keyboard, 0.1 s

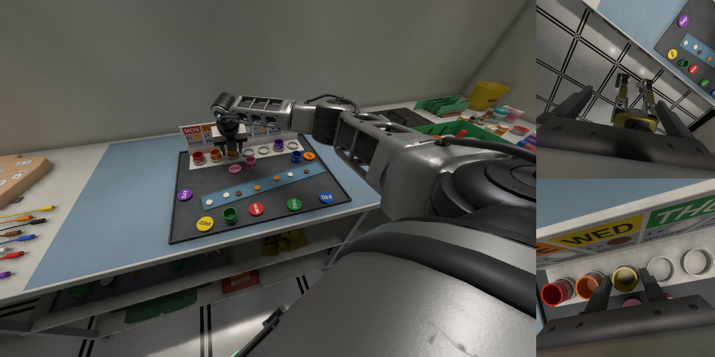R -136 411 547, -9 94 33, 97 1 26, 50. L -282 87 40, 0 100 0, 80 0 60, 110. Base. Head -37 46. Camera 460, 0 72 70, 100 0 0

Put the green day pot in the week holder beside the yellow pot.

R> d1 r10 s10
